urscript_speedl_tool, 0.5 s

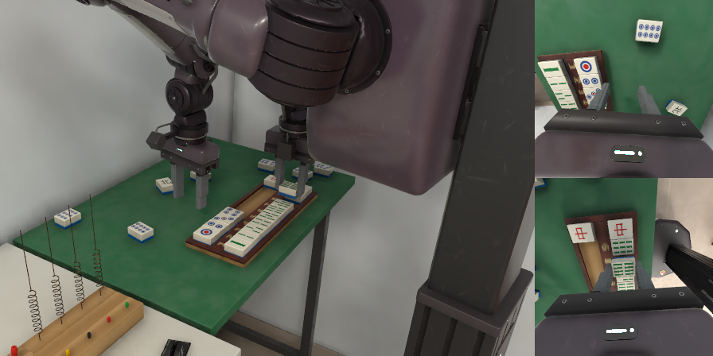R 81 511 1004, 0 100 0, 88 0 -48, 39. L -120 503 920, 0 100 0, -78 0 62, 52. Base. Camera 568, 3 44 90, 100 -6 0

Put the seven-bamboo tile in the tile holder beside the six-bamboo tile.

speedl(in_tool([-0.003, 0.001, 0.009, 0.00, 0.00, 0.00]), a=5) # right
rq_move(186) # right
speedl(in_tool([0.000, 0.000, 0.000, 0.00, 0.00, 0.00]), a=5) # left
rq_move(135) # left
set_base([0.000, 0.000, 0.000])
